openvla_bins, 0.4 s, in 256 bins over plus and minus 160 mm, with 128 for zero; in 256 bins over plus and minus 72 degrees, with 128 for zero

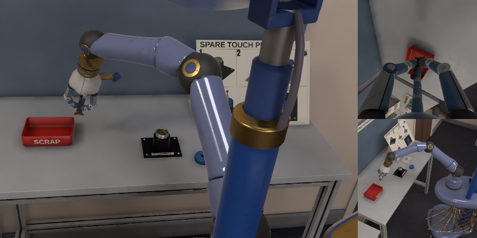R -298 -46 1238, -32 59 74, -14 75 -65, 7, tips 0 -10 146, 10 6 146, -10 6 146. Camera 792, 8 -84 -54

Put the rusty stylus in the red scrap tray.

65 134 138 129 125 132 0 128 128 128 128 128 128 128 128 128
